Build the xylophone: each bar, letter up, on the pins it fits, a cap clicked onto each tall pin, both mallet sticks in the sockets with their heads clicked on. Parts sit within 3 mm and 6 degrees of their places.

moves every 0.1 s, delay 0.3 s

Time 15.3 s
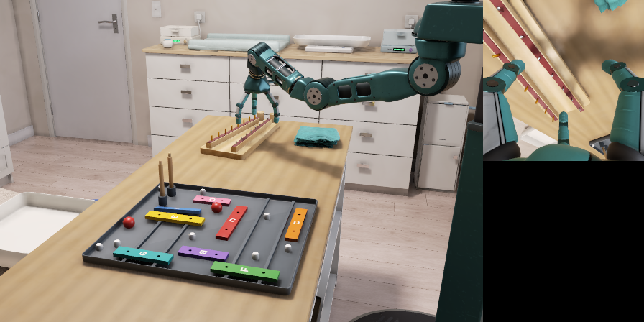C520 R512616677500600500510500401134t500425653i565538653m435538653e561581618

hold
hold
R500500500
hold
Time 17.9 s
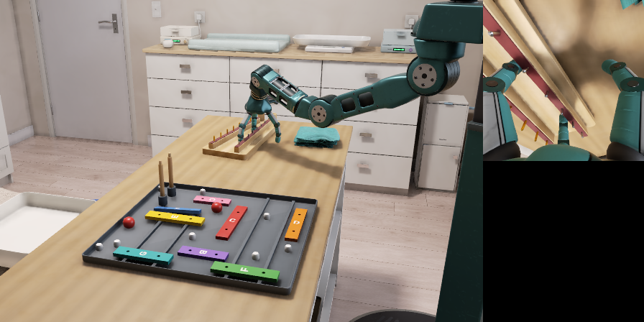C520 R515634675499600500516501401136t500424652i565538653m433539652e566595615

R525500494500495499500t500504501
R524500494499496499500m504498501
R523500494499497499500t500505501
R519500495500497499500m504498501
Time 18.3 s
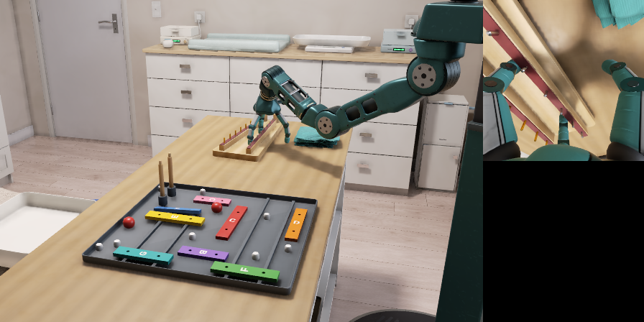C520 R523634673499600500523501403137t500422652i565538653m433539652e571604614

R516500496500498499500t500506501m504498501
R513500497499499499500t500506502
R511500498t500507502
R507500499m504497501
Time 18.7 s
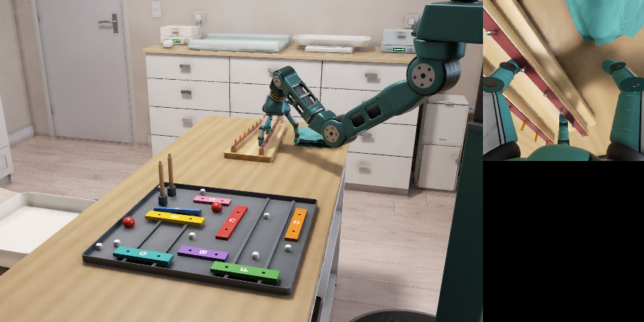C520 R531634671499600500529501404136t500422652i565538653m434538652e576609612

R503499500500500500500
R501495500t500507501
R500491500t500506501
R500485500
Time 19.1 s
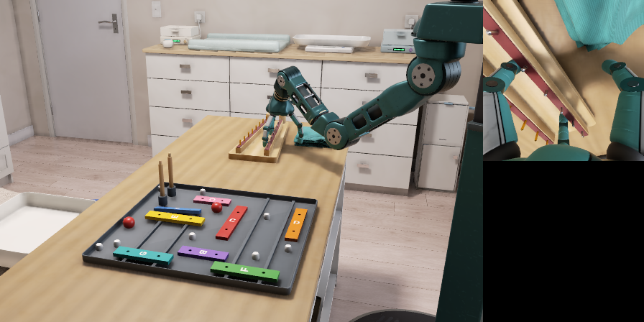C520 R534634670500600500531500405135t500423652i565538653m434538652e577611612

R500481500t500502500m500500501
R500480500t500500499m498501500
R500482500t500496499m497502499
R500489500t500495499
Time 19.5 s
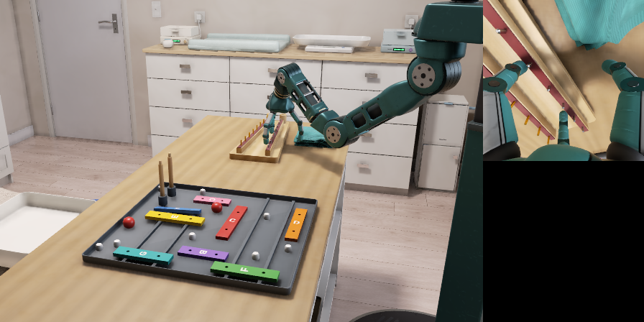C520 R534630670500600500531500405129t500429653i565538653m437536653e577609613

R500495500
R500498500
Rt500499500
hold
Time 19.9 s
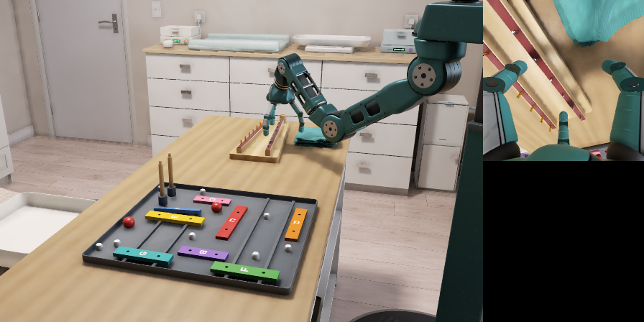C520 R534623670500600500530500405132t500427653i565538653m435537653e575606615

hold
hold
R499498501500507500500t500498500i502501500m499501500
R499496503500514500500
R499495504500519500500
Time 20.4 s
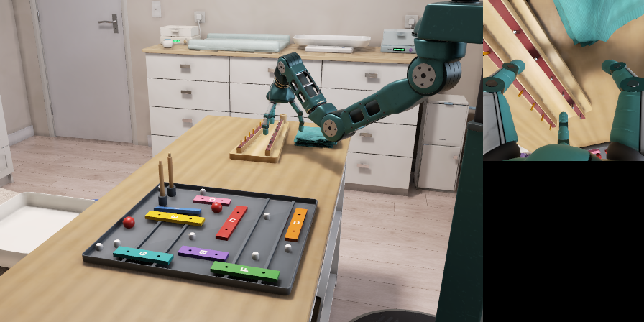C520 R534623670500600500530500405134t500425652i565538653m434538652e575606615

R499495504500522500500
R499494504500527499500
R499492504500532499500
R499492505500534500500
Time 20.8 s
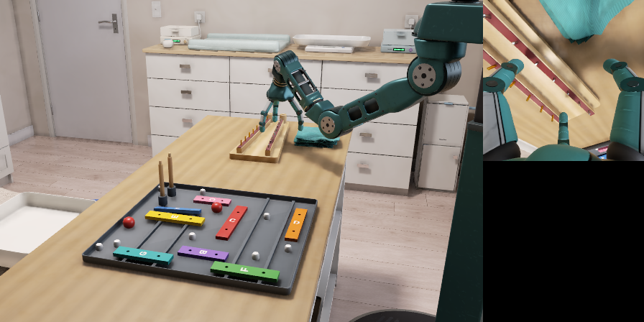C520 R533621671500600500509500400138t500423652i567539652m433538652e573603616

R498493506500534500500
R494494509501534502500
R490494512504534505500
R487494516505534508500
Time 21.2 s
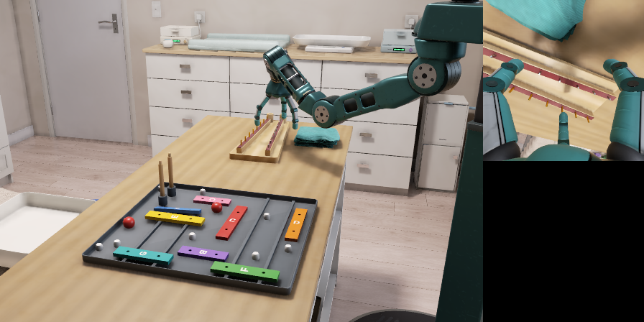C520 R533618673500600500462500407138t500423652i567539652m433538652e568595617

R485494518505533510500
R485495518505532512500
R486496518506531513500
R486495518506530516500
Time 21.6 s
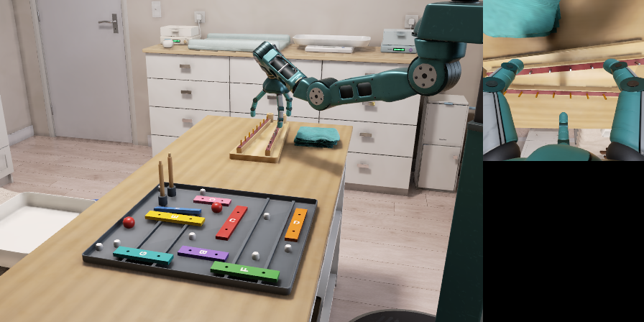C520 R528616679493600506422498438138t500423652i567539652m433539652e563582621

R486494518507529519500
R488494518506529520500
R489494517504529520500
R491493516502528520500
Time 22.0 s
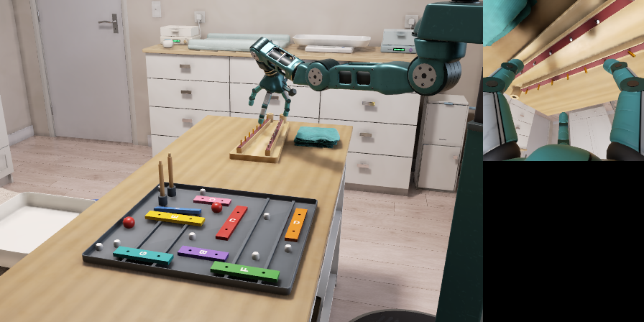C520 R521613687478595522404482478138t500423652i567539652m433539652e563568624

R493493515500528520500
R496494513497529520500
R498494511495529519500
R500495509492529518500
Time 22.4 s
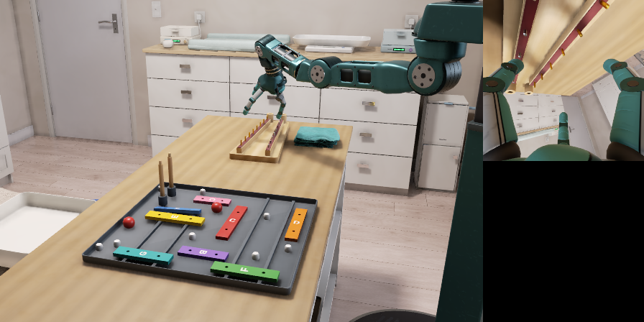C520 R517610695464585539412455517138t500423652i567539652m433539652e565567627

R502496507490529518500
R505499504488529516500
R506501502487528514500
R508502499485528512500
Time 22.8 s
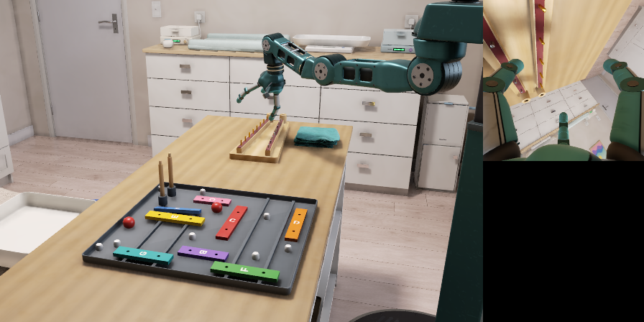C520 R516608700461578549444438554138t500423652i567539652m433539652e568565630

R509504496483529511500
R510506494482529509500
R511507491481528506500
R512506488480528504500
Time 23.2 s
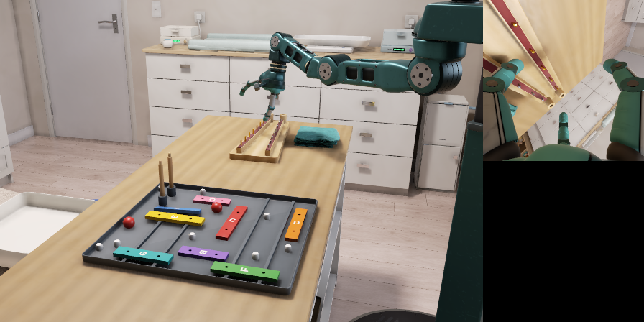C520 R519608700466581549486445582138t500423652i567539652m433539652e573566633

R513506486480528502500
R514506483479528499500
R514506481479528497500
R514505481480528495500
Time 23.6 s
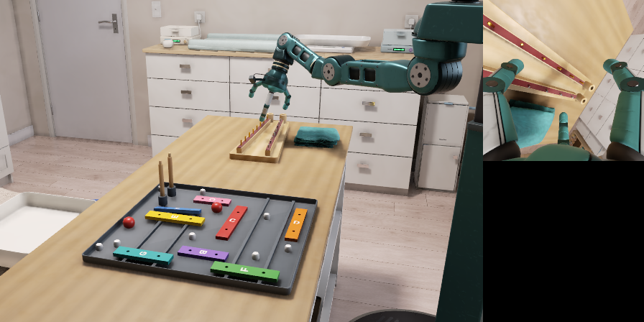C520 R524611695477590536529471591138t500423652i567539652m433539652e576567636

R512505482481528494500
R508505489484530494500
R503506497488531496500
R497506507494533498500
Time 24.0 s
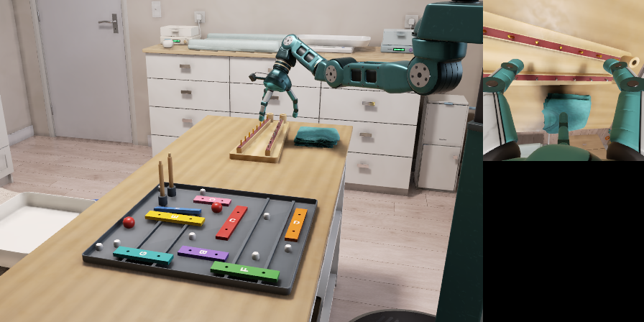C520 R530614687493599513564494577138t500423652i567539652m433539652e579569637

R493507514498535499500
R493507515500535500500
R494507512501533500500
R497508508501529500500
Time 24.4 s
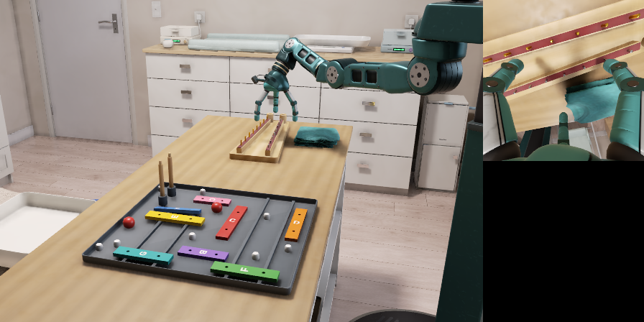C520 R531617686500600500592500539138t500423652i567539652m433539652e580570637

R498507505501524501500
R499507503500516500500
R499507502500508500500
R500505502500504500500
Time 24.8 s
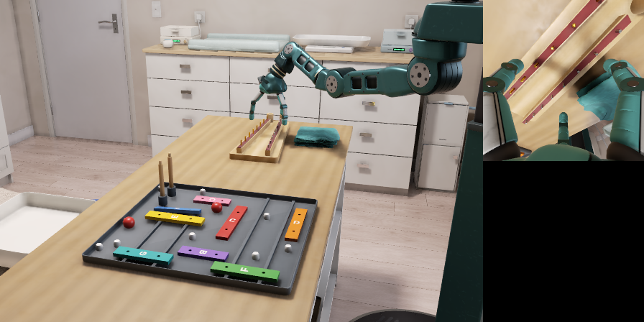C520 R529620691500600500600500493138t500423652i567539652m433539652e579577635

R500504501500502500500
hold
hold
hold
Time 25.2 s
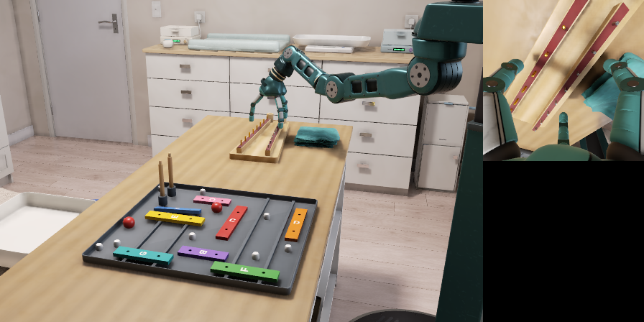C520 R528622692500600499598500480138t500423652i567539652m433539652e579580634

R500504500
R500509500501501500500
R500513500
R500515500
R500516500
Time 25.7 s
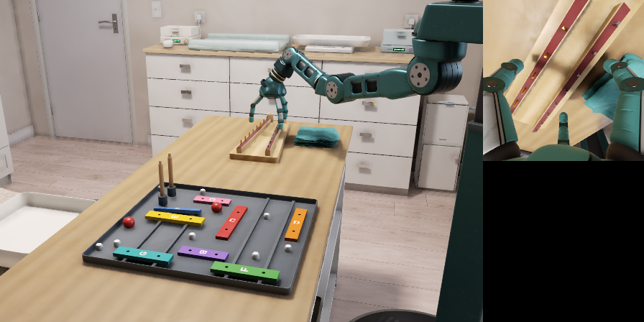C520 R528624692500600500598500480138t500423652i567539652m433539652e579581634

R500516500
R500513500
R500509500
R500505500
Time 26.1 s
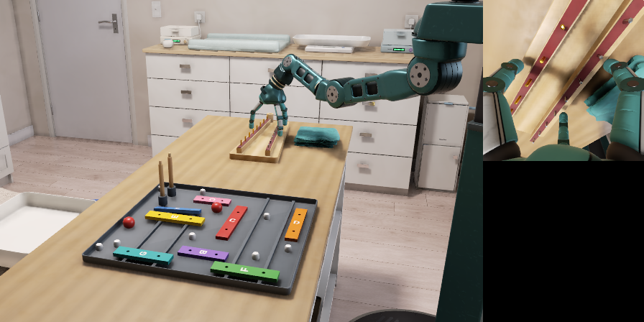C520 R528630692500600500598500479138t500423652i567539652m433539652e580584633

hold
R500500500
Rt500504500i498499500m503498500
Rt500510500i493496500m508496500
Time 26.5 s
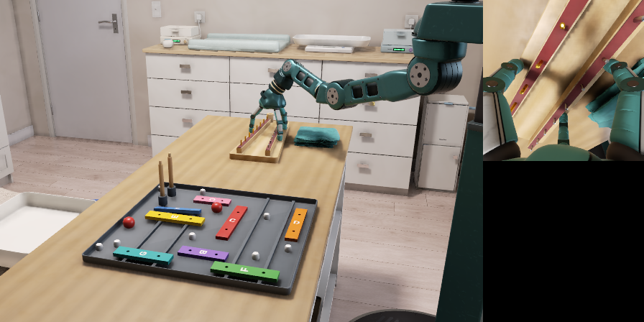C520 R528634692500600500598500479138t500423652i567539652m433539652e580585633

Rt500513500i490494500m511494500
Ri490494500m511494500
Rt500504500i490494500m511494500
Rt500493500i501501500m511493500
Rt500499501i496498501m505497501
Rt500508502i489493501m510494501
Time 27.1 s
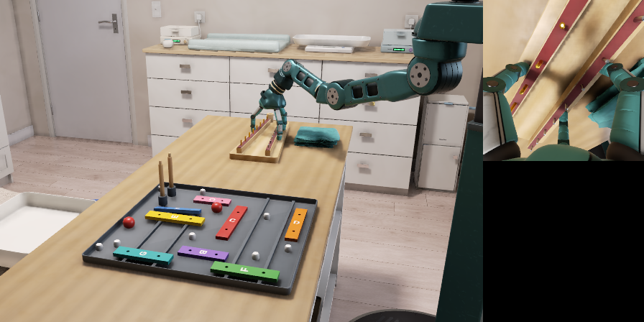C520 R528634692500600500598500479119t500432652i559534652m441534652e580585633

Rt500519501i476486499m522487500
Rt500519501i476486499m525486499
Rt500521500i478487498m524486498
Rt500521500i483490498m520488498
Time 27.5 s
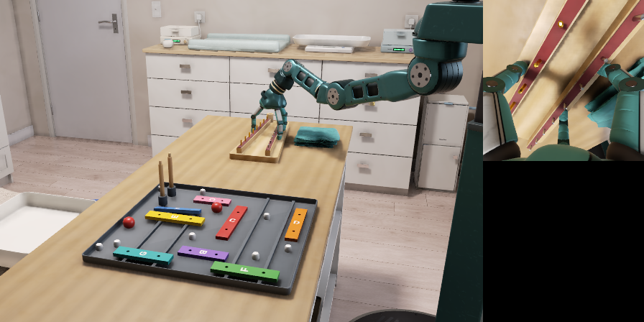C520 R529634692500600500598500479115t500430653i555532653m445532652e580586633

Ri486491498m516489498
Ri487491499m515489499
Ri488491499m515489498
Ri489491499m514488498
